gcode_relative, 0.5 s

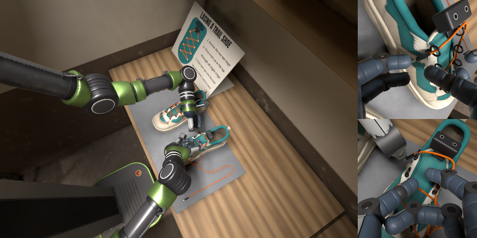R 507 14 128, 76 21 -62, 46 -85 27, 0, tips 0 -7 144, 12 17 146, -12 -21 97. L 553 60 105, 3 -65 -76, -61 -62 50, 14, tips 0 16 130, 12 -15 131, -12 -15 131. Base. Camera 361 -136 800, 19 37 -91, 89 -45 0

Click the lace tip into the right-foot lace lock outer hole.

T2 G91 G1 X0.1 Y-7.7 Z-8.4 A-0.4 B0.6 C0.3 S14.0
